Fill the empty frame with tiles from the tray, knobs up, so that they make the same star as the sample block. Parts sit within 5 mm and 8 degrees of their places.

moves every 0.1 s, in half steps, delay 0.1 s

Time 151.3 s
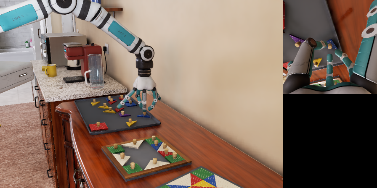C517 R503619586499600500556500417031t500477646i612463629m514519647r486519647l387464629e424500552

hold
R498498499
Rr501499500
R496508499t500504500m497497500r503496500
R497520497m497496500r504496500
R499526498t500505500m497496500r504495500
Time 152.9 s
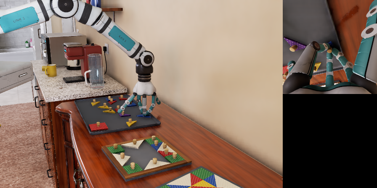C517 R503624586499600500556500417010t500485647i612463630m507510647r492510647l388464630e426503553

R497472497i498501502
R497454495
R501442484i498501501
R502444465i499500500l497499497
R504454437500502500500
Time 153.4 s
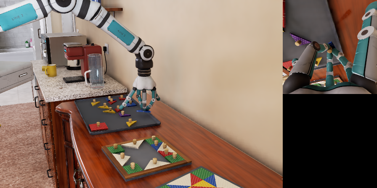C517 R503616585500600500556500417010t500486647i607465634m508510647r493510647l396466637e424498551

R506470410500504500500i498501501l496499497
R507484390500504500500
R508494379500504500500
R509498378
R509498378498504499500
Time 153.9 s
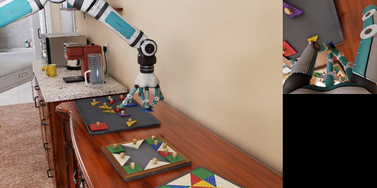C517 R506610560500600501554501416010t500486647i604467636m508510647r493510647l393465635e423490539

R509498378
R509498376500504500500
R509498376500504500500
R509498376
R509498378498504499500
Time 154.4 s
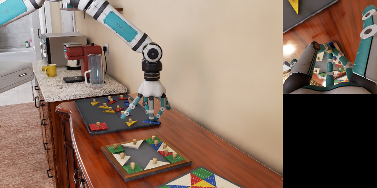C517 R509610527500600501551501414010t500486647i604467636m508510647r493510647l393465634e425489523

R509498378
R509496378500504500500
R508500379500504500500
R509510392
R505520412498502499500
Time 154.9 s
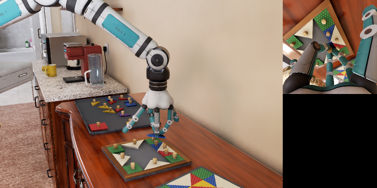C517 R513610493500600501548501412010t500486647i604467636m508510647r493510647l393465634e427494507

R503522440
R502520465
R498512485
hold
hold
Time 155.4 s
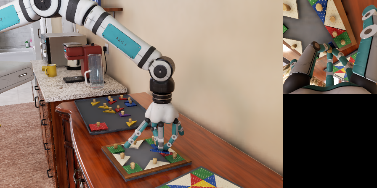C517 R515615479499600500548500412010t500486647i604467636m508510647r493510647l393465634e429501500

hold
R499516498
R499534498500496500500
R499536498
R499524498
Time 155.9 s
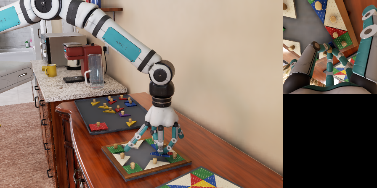C517 R515619478499600500549500413010t500486647i604467636m508510647r493510647l393465634e430504500

R499510498501500498500
R501504496
R501500496
R501502496
R501500496
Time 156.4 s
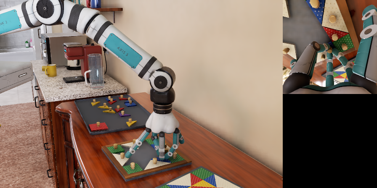C517 R515623478500600500549500413010t500486647i604467636m508510647r493510647l393465634e431507499

hold
hold
hold
R499498498t500502499m499499499r501498499
Rt500501500m500499500r500499500
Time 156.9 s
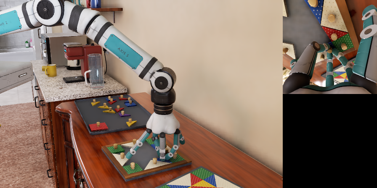C517 R516623477500600500549500413010t500486647i604467636m508510647r493510647l393465634e431507499

R498500499500502500500t500499500m500501500r500501500
Rm501501500r499501500
Rt500499500m501501500r499501500
R496498499t500498500m501502500r499501500
Rt500495500i501500500m503504500r497504500
R496490499t500492500i505498497m505507500r495508500l497499498
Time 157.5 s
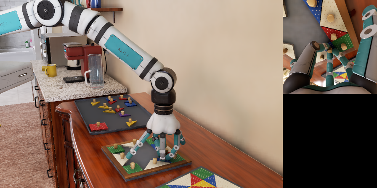C517 R516624477500600500548500412014t500484647i604467636m509512647r492511647l393465634e431508499

R498472499i506498495l496499496
R497456503i506498495
R492450514r498502500l496499496
R485456535500502500500i502499498
R477476564500504500500i504498496l496499496
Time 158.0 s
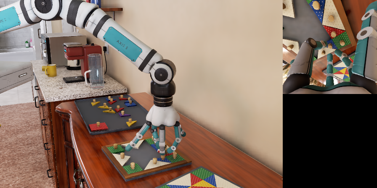C517 R515616479500600500548500412030t500476647i609465633m514518647r487519647l392465634e429502500

R468492588500504500500
R463498606500506500500
R460498615502508501500
R457498619502506501500
R457498619500506500500l496498497
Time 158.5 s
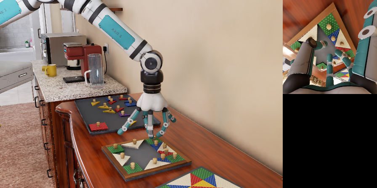C517 R507613503500600500544500410031t500476647i612464630m514519647r486519647l392465634e425489512

R457498619500506500500
R457498619502506501500
R459498617502508501500l497499497
R459498617502508501500
R459498617502506501500
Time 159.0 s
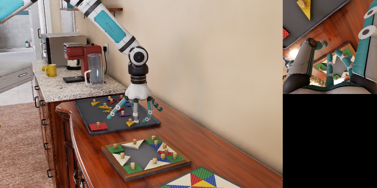C517 R496613536500600500538500407031t500476647i612463630m514519647r486519647l389464631e420482528

R457496619502506501500
R457496619500506500500
R459498617500506500500
R459498617502508501500
R457498617502508501500
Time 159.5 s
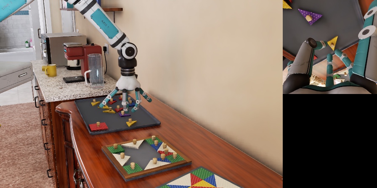C517 R484613569500600499532499405031t500476647i612463630m514519647r486519647l388463629e415479544

R457498619502506501500
R459502613502506501500
R464510602500506500500
R470518581500504500500
R480522555502502501500
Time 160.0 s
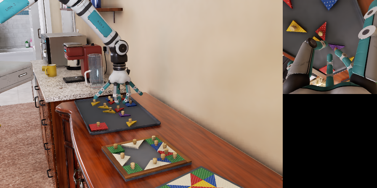C517 R474614598500600500526500404031t500476647i612463630m514519647r486519647l388463629e410483560

R487520530
R493510510
hold
hold
hold
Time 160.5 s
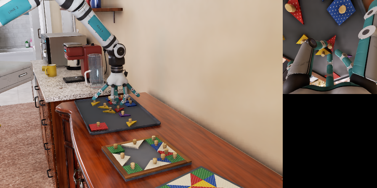C517 R470619609499600500525500403031t500476647i612463630m514519647r486519647l388463629e410487564

hold
hold
R499496498
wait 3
R497512497t500504500i501500499m498497500r502497500
R497526497t500506500m497496500r503496500
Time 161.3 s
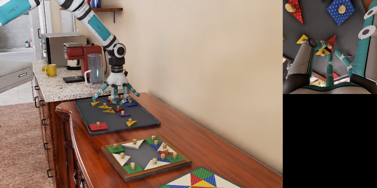C517 R471619609500600500525500403031t500476647i612463630m514519647r486519647l388463629e410486564

R499528498t500506500m497496500r503496500
R498520499t500506500m496495500r504495500
Rt500506500m496495500r504495500
R498500499t500506499m496495499r504495499
Rt500506499m496495499r504495499
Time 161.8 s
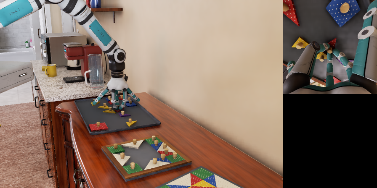C517 R471624609499600500525500403014t500486647i611464631m509512647r491512647l388463629e411490565

Rt500501499r501498499
R497498497t500503498i501500499m498497498r502497498l502501502
Ri499500501l504501504
R498494499t500504498m499499498l506502505
R498476499i499500501r502498499
R497456495
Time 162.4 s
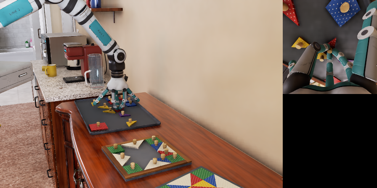C517 R471624609499600500525500403011t500487647i609464632m508511647r492511647l391464632e411490565

R499444483500504500500i498501501m498498499l503501502
R499444466500512500500
R504454437500522500500
R507466406500532500500i497501503
R510480382500540500500
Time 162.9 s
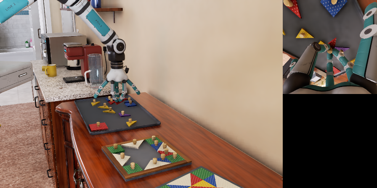C517 R471612601500600500516500401011t500487647i607465634m508511647r492511647l396466636e408480559

R509492369500546500500
R510498365498546499500i501500499l501500501
R511498364498546499500
R511498364498548499500
R509500363499548502500
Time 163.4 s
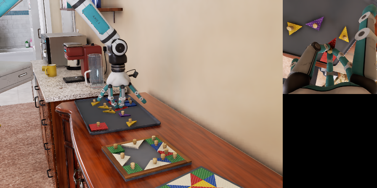C517 R475609567500600501475501403011t500487647i605466637m508511647r492511647l396466636e409472542

R510498365500546500500
R511498364498546499500
R509498363498546499500
R510498365498548499500
R510498365498548499500
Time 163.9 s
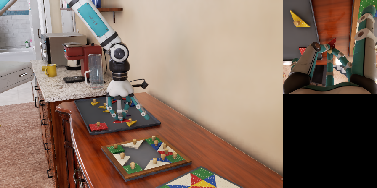C517 R479610529500600501435501424011t500487647i604467637m508511647r492511647l397466637e411471524

R510500365498546499500
R511508378498542499500
R508516396500536500500
R504522428500524500500
R502522457498514499500
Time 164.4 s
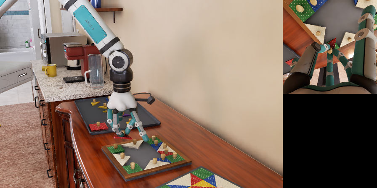C517 R483612496500600501410500457011t500487647i604467637m508511647r492511647l397466637e414475508

R499514481
R497504495498502499500
R498498499
hold
R498500499
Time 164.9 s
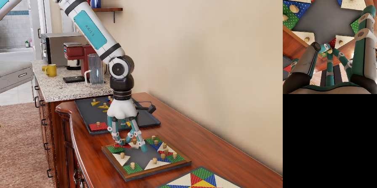C517 R483615490500600500407500463011t500487647i604467637m508511647r492511647l397466637e416477505

R498516499500502500500
R500532500500504500500
R500532500500504500500
R496524499
R494512498
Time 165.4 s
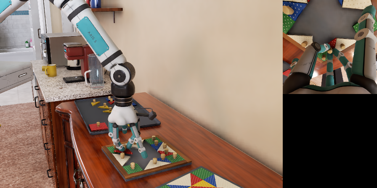C517 R484621490500600500406500465011t500487647i604467637m508511647r492511647l397466637e418481505

R492504500
R490502499
R492502500t500503499r502497498
R494500500
R494498500
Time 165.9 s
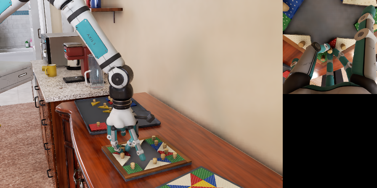C517 R483623490500600500406500465011t500487647i604467637m508511647r492511647l397466637e419482504

R496498499
hold
hold
R496500499t500502499i503499498m499499499r501498499
R496502499500502500500t500501500i501500499r500499500
Rt500499500i499500500m500501500r500501500
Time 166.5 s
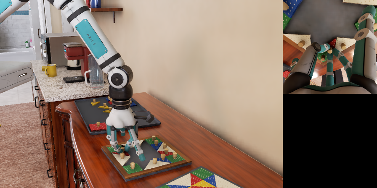C517 R482623490500600500406500465011t500487647i604466637m508511647r492511647l397466637e419482504

Ri499500501r500501500
Rt500499500m501501500r499501500
Rt500499500m501501500
Rt500497500m502503500r498502500
R496492499t500493500i503499498m504505500r496505500l497499498
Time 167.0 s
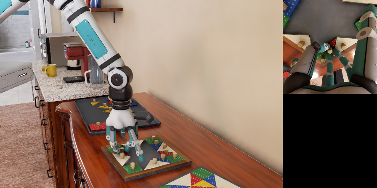C517 R482624490500600500406500466014t500486647i604466637m509512647r491512647l397466637e419482504

R496474499t500491500i506498495m505507500r495507500l494498495
R497458503501498498500m504505500l493498494
R497450516501492498500m502503500r498503500l494498495
R498454535500482500500i504499496l496499496
R500472563499468502500i503499497
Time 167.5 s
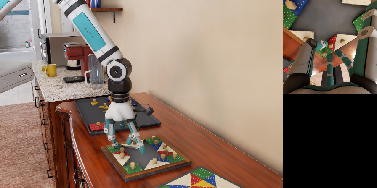C517 R482616492501600500407501464031t500476647i609465633m514519647r486519647l390464631e415477506

R501492588501456502500i503499497
R501500609502446501500l498499498
R500498621501440498500l498499498
R499498625501436498500i504499496
R499498623502436501500l496499496
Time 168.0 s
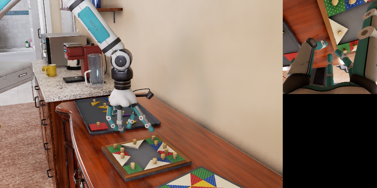C517 R482613517500600500431500428031t500476647i610464632m514519647r486519647l391464633e414474519

R501498623502438501500l496499496
R501498623502438501500
R499498623502438501500l497499498
R499498623502438501500
R501498623501438498500l496499497
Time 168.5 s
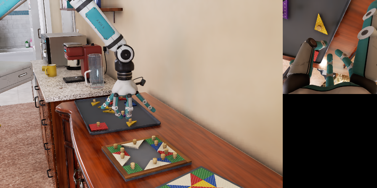C517 R483613551499600500484500401031t500476647i611464631m514519647r486519647l390464632e414476535

R501498623501438498500
R499498623502436501500
R499498623502436501500
R501498623502438501500
R501498623502438501500
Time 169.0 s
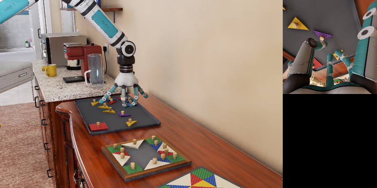C517 R483613586500600499543500410031t500476647i611464631m514519647r486519647l388464630e414483552

R499498623502438501500
R499498623502438499500
R499496623502438499500
R500500619502440501500
R499510608500444500500
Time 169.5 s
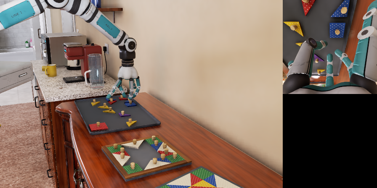C517 R483613621500600500587500450031t500476647i611464631m514519647r486519647l388464630e413497568

R499518587501454498500
R499522560502470499500
R499520533502482499500
R497510512
R498500501
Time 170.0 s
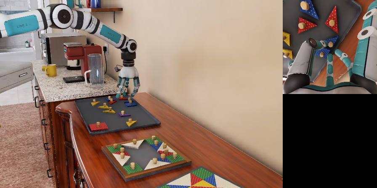C517 R483618642500600499599500485031t500476647i611464631m514519647r486519647l388464630e413516578

hold
hold
R497512497t500504499i502499498m498498500r502497500
R497526497t500507500m497496500r504495500
R499526498m497496500
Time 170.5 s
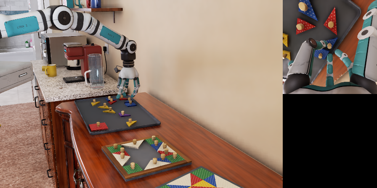C517 R483620642500600500599500485030t500477647i611464631m514519647r487518647l388464630e413517579

R499518498t500506500m497495500r504495500
R497508497t500506499m497495499r504495499
Rt500506499m497495499r504495499
Rt500506500m497496500r504495500
Rt500500499m497497500r500499500
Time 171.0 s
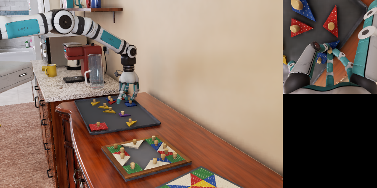C517 R483624642500600500599500485013t500487647i611464631m509512646r492512647l388464630e414520579

Rt500502498m499499499r501497498l500500499
Rt500503497i499500500m499499498r502497497l501500501
R496494499i498500502l502501502
R496476499i498501502l502500501
R497456495t500503499l502500501
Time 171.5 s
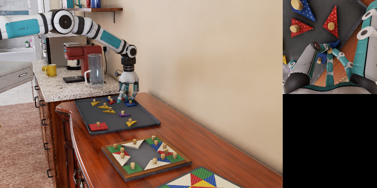C517 R483624642500600500599500485011t500487646i609465633m508511646r492511647l390464632e414520579

R499444483
R498442466i499500501l504502503
R499452439
R498466414499498502500
R501480390
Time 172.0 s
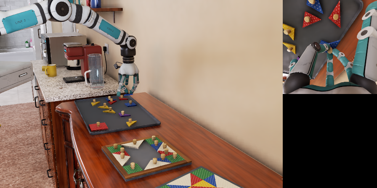C517 R484612635500600500599500485011t500487647i608465634m509511646r493511647l395466635e413505575

R501492377500498500500
R500498371
R500498371
R502496373
R502496373
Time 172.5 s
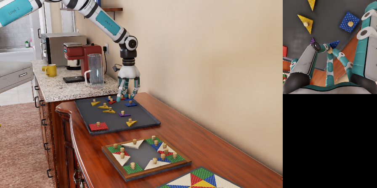C517 R485610602500600500599500487011t500487647i608465634m509511646r493511647l396466636e414487559

R500498371498498499500
R500498371
R502498371
R502498373500498500500
R500498373
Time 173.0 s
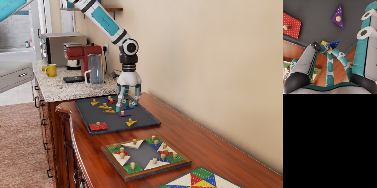C517 R487610568500600500599500488011t500487647i608465634m509511646r493511647l396466636e415479543

R502496371
R502498371
R500498373
R500498373498498499500
R500498371
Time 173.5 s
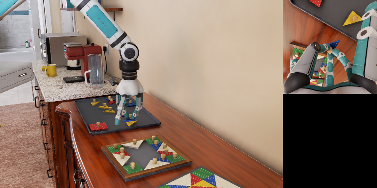C517 R488610533500600501599500489011t500487647i608465634m509511646r493511647l396466636e415475526

R502498371
R502498373
R502498373500498500500
R501498375
R500508385
